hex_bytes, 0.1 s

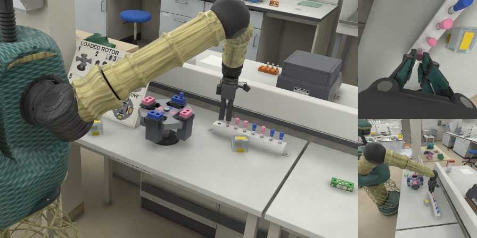R 251 789 1568, 0 100 0, -17 0 -99, 15. Base. Camera 881, 3 46 89, 100 -7 0

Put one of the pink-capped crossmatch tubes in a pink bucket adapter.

807800786800800800E9B800800800
